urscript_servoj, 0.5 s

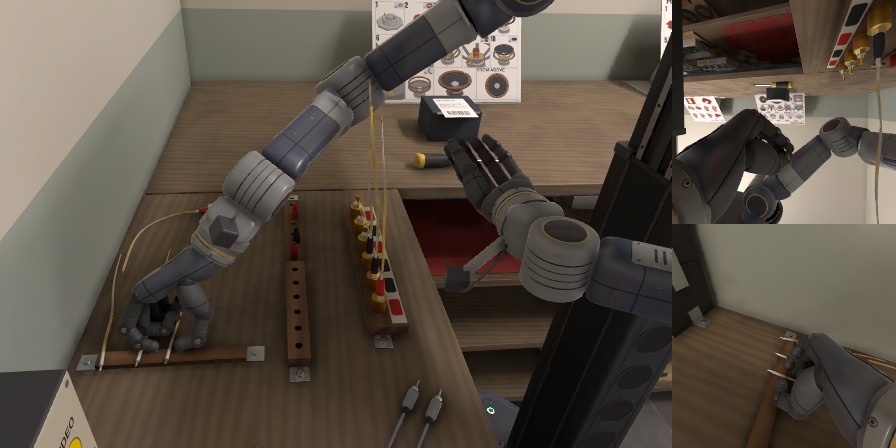R joints 7 52 -78 64 21 -48 83, 593 88 4, 5 42 -91, 100 -10 1, 8, tips 17 30 106, 18 64 108, 6 44 74, -10 41 66, -21 39 59. L joints -44 -40 11 127 97 -56 123, 199 -59 196, 34 -82 46, 48 57 66, 0, tips 15 -41 123, 22 -51 126, 4 -50 125, -12 -51 122, -27 -53 109. Torso joints 628. Base. Camera 466 543 493, -14 -82 -56, -99 15 3
servoj([0.1135, 0.9096, -1.3575, 1.1091, 0.3667, -0.8324, 1.4450]) # right
rq_move(233) # right
set_thumb([0.017, 0.030, 0.106]) # right
set_index([0.018, 0.064, 0.108]) # right
set_middle([0.006, 0.044, 0.074]) # right
set_ring([-0.010, 0.041, 0.066]) # right
set_little([-0.021, 0.039, 0.059]) # right
servoj([-0.7661, -0.7012, 0.1844, 2.2112, 1.6891, -0.9727, 2.1551]) # left
rq_move(255) # left
set_thumb([0.015, -0.041, 0.123]) # left
set_index([0.022, -0.051, 0.126]) # left
set_middle([0.004, -0.050, 0.125]) # left
set_ring([-0.012, -0.051, 0.122]) # left
set_little([-0.027, -0.053, 0.109]) # left
set_torso([0.628])
set_base([0.000, 0.000, 0.0000])

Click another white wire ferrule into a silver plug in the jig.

servoj([0.1111, 0.9079, -1.3588, 1.1049, 0.3647, -0.8304, 1.4467]) # right
rq_move(255) # right
set_thumb([0.017, 0.035, 0.106]) # right
set_index([0.019, 0.055, 0.108]) # right
set_middle([0.006, 0.044, 0.075]) # right
set_little([-0.021, 0.040, 0.059]) # right
servoj([-0.7661, -0.7011, 0.1852, 2.2118, 1.6892, -0.9732, 2.1561]) # left
set_thumb([0.015, -0.044, 0.123]) # left
set_index([0.021, -0.048, 0.125]) # left
set_middle([0.005, -0.049, 0.124]) # left
